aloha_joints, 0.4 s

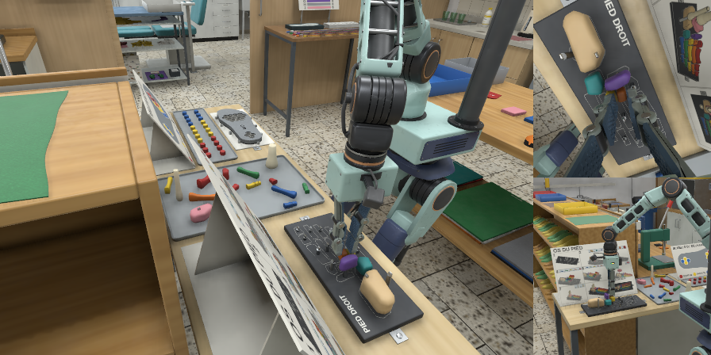R joints -19 40 29 96 -25 50 -22, 434 336 941, 1 0 -100, 99 -16 1, 17. Torso joints 391. Base. Camera 764 697 1389, -34 -76 -55, -92 39 3
[-0.329, 0.706, 0.511, 1.669, -0.432, 0.879, -0.388, 0.12, 0.391, 0.000, 0.000, 0.000]

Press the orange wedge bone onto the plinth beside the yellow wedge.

[-0.326, 0.698, 0.515, 1.666, -0.427, 0.890, -0.392, 0.12, 0.391, 0.000, 0.000, 0.000]
